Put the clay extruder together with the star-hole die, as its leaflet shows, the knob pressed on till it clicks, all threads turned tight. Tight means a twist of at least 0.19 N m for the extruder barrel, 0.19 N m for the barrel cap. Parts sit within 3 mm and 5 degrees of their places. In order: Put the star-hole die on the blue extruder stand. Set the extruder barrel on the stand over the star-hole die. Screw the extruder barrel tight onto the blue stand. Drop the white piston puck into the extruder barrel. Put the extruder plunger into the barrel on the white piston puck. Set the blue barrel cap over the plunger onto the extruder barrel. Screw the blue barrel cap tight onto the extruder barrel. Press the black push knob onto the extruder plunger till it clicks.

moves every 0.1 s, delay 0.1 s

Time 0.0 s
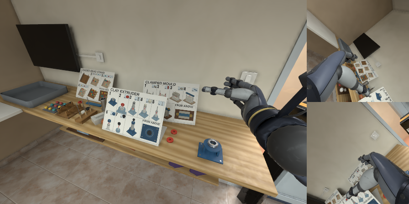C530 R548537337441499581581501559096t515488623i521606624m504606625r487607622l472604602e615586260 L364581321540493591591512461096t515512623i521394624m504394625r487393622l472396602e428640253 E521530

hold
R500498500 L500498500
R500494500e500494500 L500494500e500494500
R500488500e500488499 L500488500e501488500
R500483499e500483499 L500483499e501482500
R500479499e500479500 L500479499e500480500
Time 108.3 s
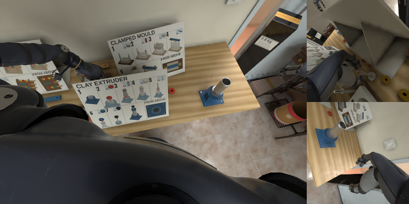C568 R652623322522595524427499569065t515507624i523587625m506587625r490540566l479540560e635567223 L426660341500600500402500522020t515471624i524436626m506437625r490460566l478461559e379558299 E518568

Li500506500m500505500
Lt500497500i500506500m500505500
Lt500496500i500506500m500505500
Lt500496500i500506500m500505500
Lt500496500i500505499m500505500
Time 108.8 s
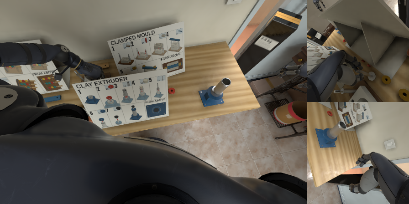C568 R652623322522595524427499569065t515507624i523587625m506587625r490540566l479540560e635567223 L426660341500600500402500522008t515467624i524444626m506444625r490460566l478461559e379558299 E518568

Lt500497499i499503499m500501499
Lt501492497i499504498m500502498r500499498l501499498
Lt501487496i498505498m500504497r500500497l501499497
L501498500t501489496
L502488502500499500500t501489497i498507498m499506498r500500497l501500497
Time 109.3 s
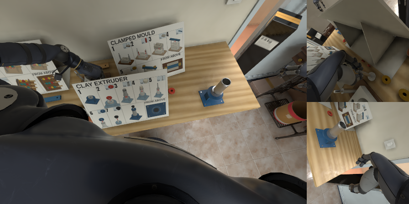C568 R652623322522595524427499569065t515507624i523587625m506587625r490540566l479540560e635567223 L426660341500600500402500522004t515465624i524447626m507446625r490460564l479460557e379558299 E518568

L503476504r500500497
L506465506500498500500i499507497m499506497l500500498
L510458509r500500497l500500498
L514453513500498500500
L517450515500497500500m500504498r500499497l500499498
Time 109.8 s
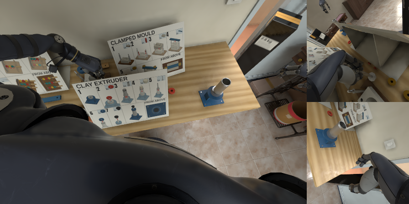C568 R652623322522595524427499569065t515507624i523587625m506587625r490540566l479540560e635567223 L429643345500600500402500519002t515465624i524447625m506447625r490460560l479460554e376552294 E518568

L520450517499497499500e500491502
L523451519499497499500e503492508
L528454520500497500500r500499498l500499499e507494514
L532458521500497500500
L536461521500497500500
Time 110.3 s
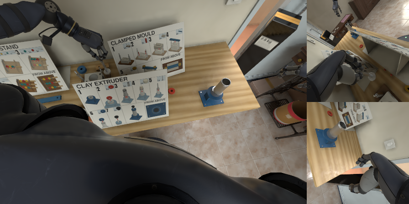C568 R652623322522595524427499569065t515507624i523587625m506587625r490540566l479540560e635567223 L441619354501600500401501514002t515464624i524447625m506447625r490459557l478459552e377550297 E518568

L540464521500497500500r499499499l500499499
L544469520500497499500
L547473518500497499500
L550477516500497500500e527493531
L552481514500497500500e530492530
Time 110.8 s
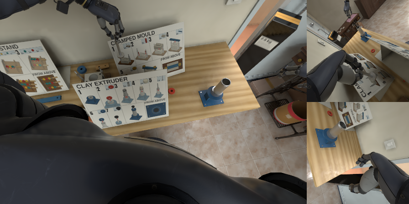C568 R652623322522595524427499569065t515507624i523587625m506587625r490540566l479540560e635567223 L467600366501600500400501508002t515464624i524447625m506447625r490458556l478458551e391547315 E518568

L553485511500497499500e532494528
L555488508500497499500e534492526
L556491505501497500500
L556493503501497500500
L557496499500497499500t502489496r500499500
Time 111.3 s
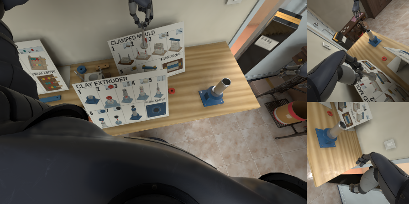C568 R652623322522595524427499569065t515507624i523587625m506587625r490540566l479540560e635567223 L494593370501600499400501502002t515464624i524447625m506447625r489458556l478458551e406543327 E518568

L557498496501497499500e538495517
L557500493501497499500e540493515
L556501490501497499500e541496513
L555504487500497499500e541496510
L555505484500497499500
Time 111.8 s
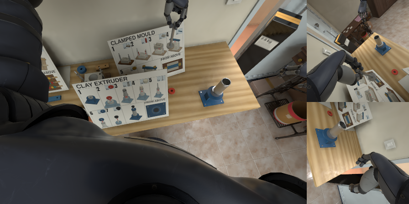C568 R652623322522595524427499569065t515507624i523587625m506587625r490540566l479540560e635567223 L525592368502600500400502497002t515464624i525447626m506447625r490457556l478458551e429541336 E518568

L553506482501497500500
L552507480501497500500
L551508478500497499500e542497500
L550510475500497499500i497507497e545497498
L549510472501497499500e543497495
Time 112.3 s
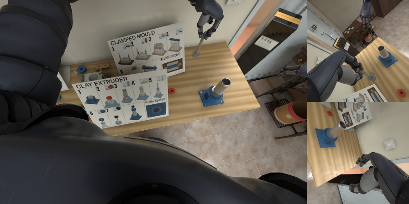C568 R652623322522595524427499569065t515507624i523587625m506587625r490540566l479540560e635567223 L555596357502600499400502491002t515464624i525447626m506447625r490457556l478458551e453540338 E518568

L548511471501497499500e543498492
L545512470500497499500e543500490
L542512469500497499500
L536513471
L530512475501498500500e528514489
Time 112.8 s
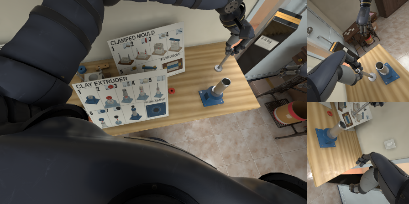C568 R652623322522595524428499569065t515507624i523587625m506587625r490540566l479540560e635567223 L583603340503600500401503486003t515464624i523446626m506447625r490457556l478458551e480540332 E518568

L522509481e520519492
L515507486500499499500e514515494
L508504493500499499500e507508497
Le503504498
hold
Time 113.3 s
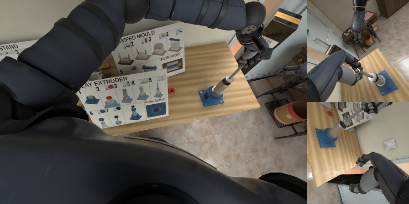C568 R652623322522595524427499569065t515507624i523587625m506587625r490540566l479540560e635567223 L592607332503600500401503484003t515464624i523446626m506447625r490457556l478458551e487546329 E518568

hold
hold
hold
L499501500
L499503500501500499500
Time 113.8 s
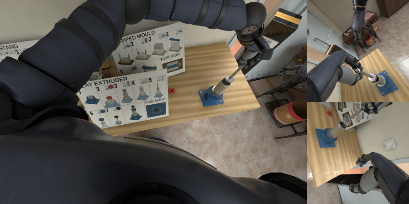C568 R652623322522595524427499569065t515507624i523587625m506587625r490540566l479540560e635567223 L592607332504600500401504483003t515464624i523446626m506447625r490457556l478458551e487547329 E518568

L498505500e498506501
L498505500e498510501
L499505500e500511500
L500506499e498511500
L500504500e498508500
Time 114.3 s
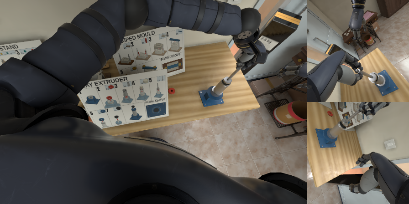C568 R652623322522595524427499569065t515507624i523587625m506587625r490540566l479540560e635567223 L592611332504600501401504483003t515464624i523446626m506447625r490457556l478458551e486551329 E518568

L500505499e500512499
L500504500e499509499
L499507499e500510499
L500506500e498509499
L500505500e499509499
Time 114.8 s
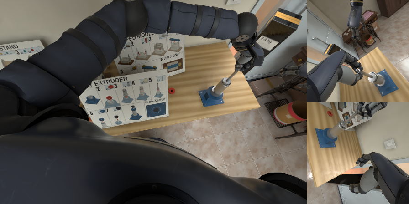C568 R652623322522595524427499569065t515507624i523587625m506587625r490540566l479540560e635567223 L592613332504600501401505484003t515464624i523446626m506447625r490457556l478458551e486556329 E518568

L500505500e500511498
L500505500e500509498
L499506500
L499505500
L500505500
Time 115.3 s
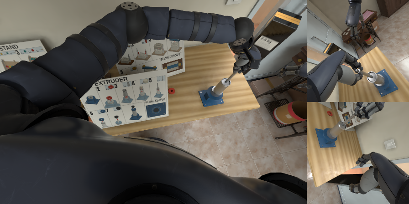C568 R652623322522595524427499569065t515507624i523587625m506587625r490540566l479540560e635567223 L592617332504600501401505484003t515464624i523446626m506447625r490457556l478458551e486561328 E518568

L500506500
L500506499
L500505500
L499504500
L499505500
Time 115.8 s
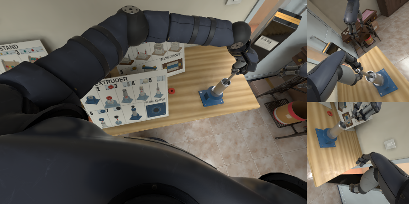C568 R652623322522595524427499569065t515507624i523587625m506587625r490540566l479540560e635567223 L592620332504600501401504483003t515464624i523446626m506447625r490457556l478458551e486563328 E518568

L500506500
L500506500
L499505500t501489497
L499505500
L500505500
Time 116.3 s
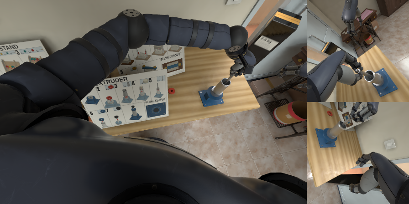C568 R652623322522595524427499569065t515507624i523587625m506587625r490540566l479540560e635567223 L592623332504600501401505484003t515464624i523447625m506447625r490457556l478458551e486565327 E518568

L500505500
L499505499
L499506499e499509498
L500506500e499511497
L500505501e500509497
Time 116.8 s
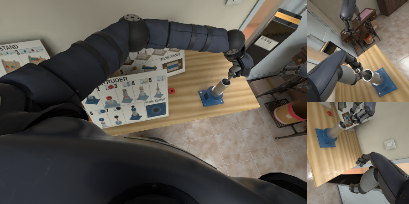C568 R652623322522595524427499569065t515507624i523587625m506587625r490540566l479540560e635567223 L591626332504600501401504483003t515464624i523447625m506447625r490457556l478458551e486567327 E518568

L500505500
L499505500
L499505500
L500506500
L500506500
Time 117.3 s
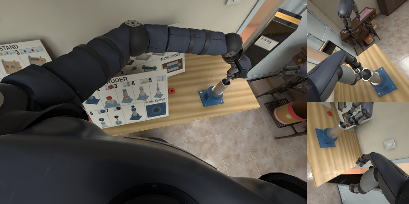C568 R652623322522595524427499569065t515507624i523587625m506587625r490540566l479540560e635567223 L592629332504600501401505483003t515464624i523447625m506447625r490457556l478458551e486571325 E518568

L500505499
L500505499
L500505500
L499505500
L499505500
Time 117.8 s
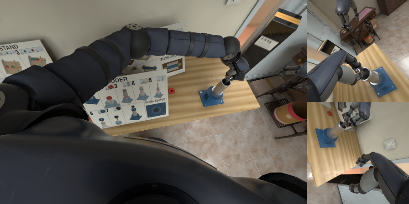C568 R652623322522595524427499569065t515507624i523587625m506587625r490540566l479540560e635567223 L592633332504600501401505484003t515464624i523447625m506447625r490457556l478458551e487572325 E518568

L499506500
L500500500500500500500
hold
L500500501
hold
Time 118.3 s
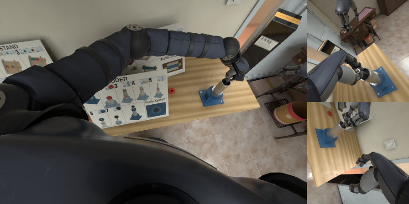C568 R652623322522595524427499569065t515507624i523587625m506587625r490540566l479540560e635567223 L592633332505600501401505484003t515464624i523447625m506447625r490457556l478458551e487573324 E518568

hold
hold
Lt501491497i499506498m500503499
Lt500496499i500503499m500501499
Lt500501500i500499500m500499500
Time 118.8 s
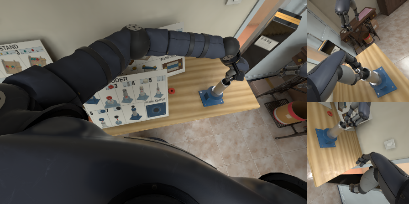C568 R652623322522595524427499569065t515507624i523587625m506587625r490540566l479540560e635567223 L592633332505600501401505484003t515464624i524446626m506446625r490457556l478458551e487573325 E518568

L499500500t500502500i499498500m500498500
Lt500503500i500497500m500497500
Lt500504500i500496500m500496500
Lt500510500i501487500m500487500r500502503l501502502
Lt500517500i499483499m500480500r500503504l500501502
Lt500523500i499478500m500479500r500502506l500501504
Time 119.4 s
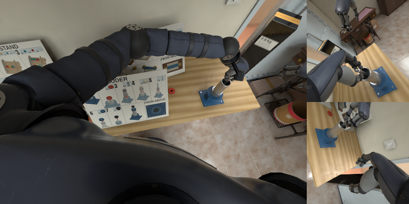C568 R652623322522595524427499569065t515507624i523587625m506587625r490540566l479540560e635567223 L592633332505600501401505484015t515470624i524440626m506440625r490457556l478458551e487573325 E518568

Lt500519500i500480500m500480500l500501503
Lt500511500r500500503l501502504
Lr500500502l501502503
Lr500500502l501501504
Lr500500502l501500502
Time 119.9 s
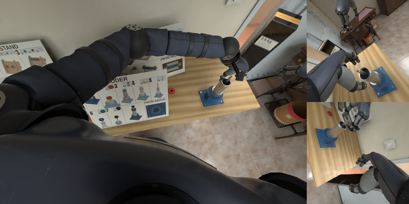C568 R652623322522595524427499569065t515507624i523587625m506587625r490540566l479540560e635567223 L592633332505600501401505484064t515493624i524414626m506414625r490460563l478461557e487573325 E518568

Lr500500502
Lr500500502l500500501
L500498500
L498488500501499500500
L496475501501499499500
L484468504503499495500
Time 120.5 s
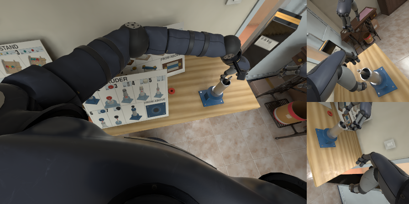C568 R652623322522595524427499569065t515507624i523587625m506587625r490540566l479540560e635567223 L591629332505600502402505483065t515493624i524414626m506413625r490460566l478461560e486572325 E518568

L469467505505498491500
L458468508507497488500
L453470509508496488500
L450473510508496489500e440501509
L450476510507496492500e442500504
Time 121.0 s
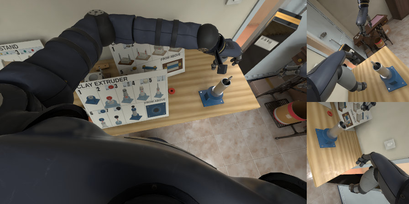C568 R652623322522595524427499569065t515507624i523587625m506587625r490540566l479540560e636567223 L573612336523596515406526480065t515493624i524414626m506413625r490460566l478461560e462569334 E518568

L451479510505496496500e446495501
L450482511503497499500e450488499
L448484512501497502500e451483497
L447486513500496503500e452484493
L447488513500496503500e452484489
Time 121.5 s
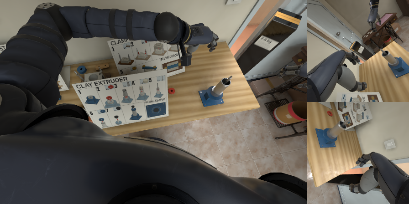C568 R652623322522595524427499569065t515507624i523587625m506587625r490540566l479540560e635567223 L545600343526593524409532475065t515493624i524414626m506413625r490460566l478461560e432565335 E518568

L447491513501496503500e454482486
L447493513501496503500
L448495512500496504500
L452496511500496503500
L457499510500497503500
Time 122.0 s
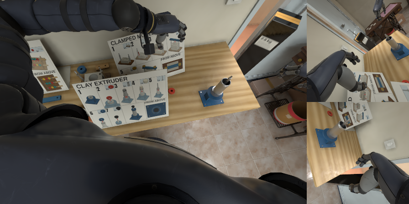C568 R652623322522595524427499569065t515507624i523587625m506587625r490540566l479540560e635567223 L516596350519594527409528468065t515493624i524414626m506413625r490460566l478461560e406557326 E518568

L465500508501498503500
L473500507501498502500
L484500504
hold
hold
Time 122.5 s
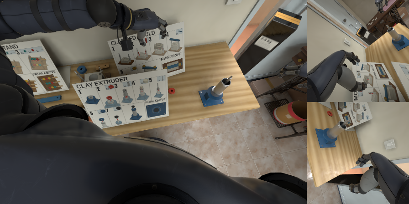C568 R652623322522595524427499569065t515507624i523587625m506587625r490540566l479540560e635567223 L501596354516594529410526466065t515493624i524414626m506413625r490460566l478461560e393553317 E518568

hold
hold
L500500500e501505500
Le502513499
Le501521497
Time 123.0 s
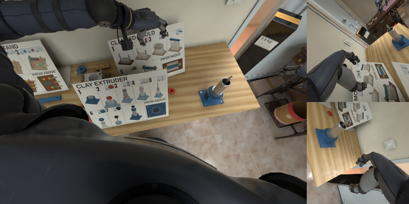C568 R652623322522595524427499569065t515507624i523587625m506587625r490540566l479540560e635567223 L501596354516595529410525466065t515493624i524414626m506413625r490460566l478461560e393556316 E518568

Le501524496
Le502524496
Le504525496
Le506526496
Le507527495
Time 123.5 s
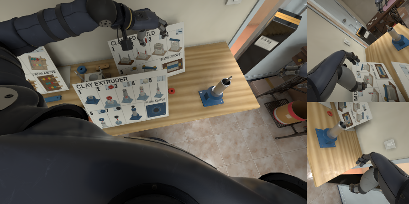C568 R652623322522595524427499569065t515507624i523587625m506587625r490540566l479540560e635567223 L501596354516595529410525466065t515493624i524414626m506413625r490460566l478461560e394567314 E518568

Le509528495
Le511529494
Le513531493
Le516532493
Le519534492
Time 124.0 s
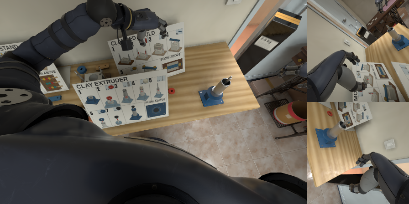C568 R652623322522595524427499569065t515507624i523587625m506587625r490540566l479540560e635567223 L501596354516595529410526466065t515493624i524414626m506413625r490460566l478461560e399583311 E518568

L500500500e523534491
Le526533490
Le520523493
hold
L499500500
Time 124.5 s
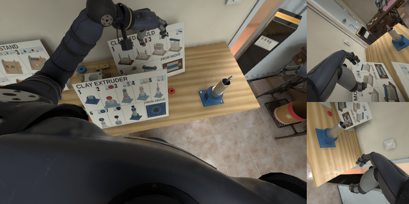C568 R652623322522595524427499569065t515507624i523587625m506587625r490540566l479540560e635567223 L501596354516594529410526466065t515493624i524414626m506413625r490460566l478461560e410599306 E518568

hold
hold
L488501502500499501500
L475502506500498502500
L465503508500497502500
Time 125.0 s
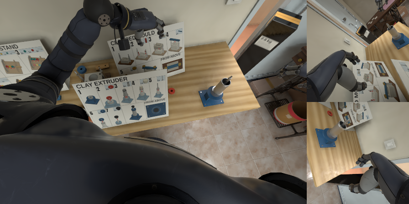C568 R652623322522595524427499569065t515507624i523587625m506587625r490540566l479540560e635567223 L497596355514595529410524465065t515493624i524414626m506413625r490460566l478461560e408599305 E518568

L457505510501496502500
L452507511501496503500
L449509512501496504500e467484474
L448511512501496504500e471485472
L448513512501496503500
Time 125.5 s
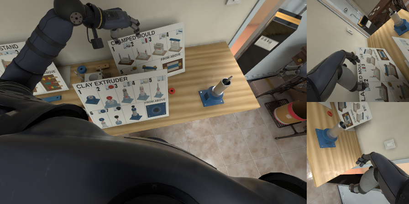C568 R652623322522595524427499569065t515507624i523587625m506587625r490540566l479540560e635567223 L472600361507595531411520459065t515493624i524414626m506413625r490460566l478461560e391591294 E518568

L449515512501496503500
L449518512500495504500
L450520512500495504500
L451522512500496504500
L453525512500496503500e498506482
